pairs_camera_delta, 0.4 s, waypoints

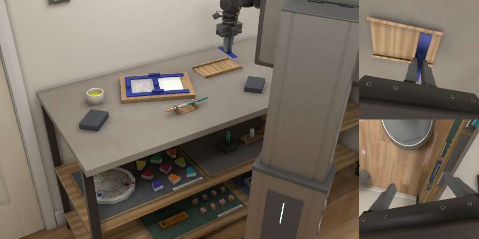R 498 -121 1492, 0 84 55, -88 -26 40, 110. L 220 -324 1892, 0 83 55, 88 -26 40, 11. Base. Camera 1661, 0 -84 -55

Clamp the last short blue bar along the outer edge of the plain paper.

R: position x=-1 y=+0 z=+0 | L: position x=-108 y=+53 z=-84 rotation rx=-0.4 ry=+8.8 rz=+5.8 grip=-11 | base forward=+0 left=+0 turn_left=+0.0
